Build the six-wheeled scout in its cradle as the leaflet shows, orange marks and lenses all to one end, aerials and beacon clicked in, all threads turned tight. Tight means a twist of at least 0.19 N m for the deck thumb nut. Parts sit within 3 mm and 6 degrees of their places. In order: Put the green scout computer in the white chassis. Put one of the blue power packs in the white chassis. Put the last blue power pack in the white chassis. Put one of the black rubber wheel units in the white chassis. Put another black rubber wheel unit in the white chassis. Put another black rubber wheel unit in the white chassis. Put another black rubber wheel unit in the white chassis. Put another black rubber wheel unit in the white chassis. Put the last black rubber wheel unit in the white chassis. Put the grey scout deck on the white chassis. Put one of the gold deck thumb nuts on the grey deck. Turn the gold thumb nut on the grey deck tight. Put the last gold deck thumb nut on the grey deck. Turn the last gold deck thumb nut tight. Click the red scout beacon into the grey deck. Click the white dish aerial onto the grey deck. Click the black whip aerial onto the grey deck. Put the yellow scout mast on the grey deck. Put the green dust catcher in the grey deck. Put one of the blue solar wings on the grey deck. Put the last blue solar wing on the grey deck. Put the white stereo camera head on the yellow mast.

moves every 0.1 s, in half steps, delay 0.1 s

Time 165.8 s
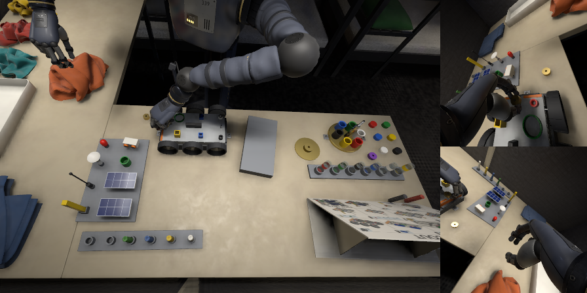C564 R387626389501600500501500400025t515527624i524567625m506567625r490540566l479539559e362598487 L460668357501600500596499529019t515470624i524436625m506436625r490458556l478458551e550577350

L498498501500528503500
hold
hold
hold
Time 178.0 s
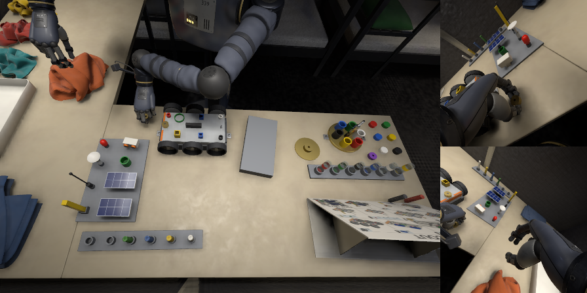C564 R387627389501600500501500400025t515527624i524567625m506567625r490540566l479539559e362598487 L436683375500600500506500600020t515471624i524436626m506436625r490460563l479461557e504616359

L500496500e504508499
L500492500t501492498i499505499r500500497l500500498e504510499
L502488499r500500497l500500498e504508499
L502486499e504508499
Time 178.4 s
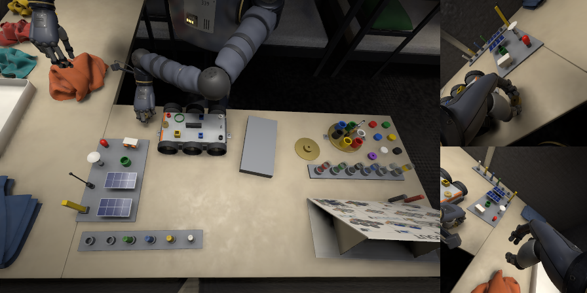C564 R386627389501600500501500400025t515527624i524567625m506567625r490540566l479539559e362598487 L436682375500600500506500600019t515471624i524437626m506437625r490460560l479460554e505617359

Le504508499
Lr500499499l500499498
hold
hold
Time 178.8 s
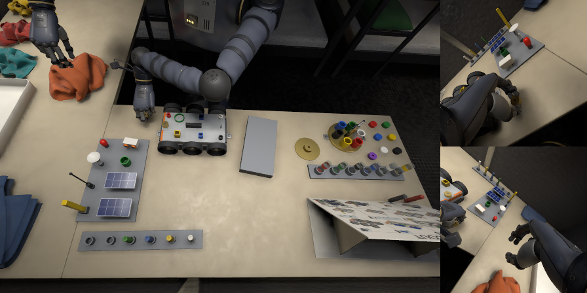C564 R387627389501600500501500400025t515527624i524567625m506567625r490540566l479539559e362598487 L436681375500600500506500600019t515471624i524437626m506436625r491460558l479459552e505618359

L512478496500494500500r499499499l500499499
L525454490500488500500
L545434482500480500500e525444477
L560422475500472500500t501493498r500498499e530406473
